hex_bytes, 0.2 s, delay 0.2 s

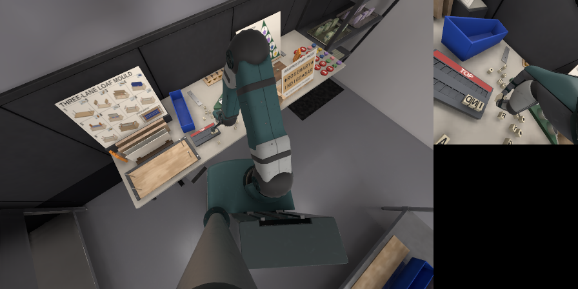R 8 802 476, 4 100 2, -40 0 92, 3, tips 15 33 124, 16 60 125, 7 44 64. Base. Head -3 68. Camera 893, 0 93 37, 100 0 0

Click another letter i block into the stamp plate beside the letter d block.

8FC7AC848811802778FFF800800800800800800800800800800800800800800
